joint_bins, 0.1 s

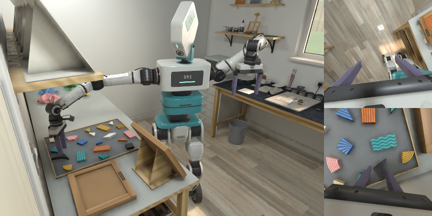R joints 118 96 -136 52 -81 74 -125, 234 -765 59, 0 1 -100, 99 -15 0, 50. L joints -11 130 38 114 -46 91 -138, 339 281 382, 0 0 -100, 0 -100 0, 128. Torso joints 395. Base. Camera 1385 -404 804, -89 18 -41, 19 98 1

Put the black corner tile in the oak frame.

127 125 123 124 135 125 126 100 128 128 128 128 128 128 128 255 128 128 128 128
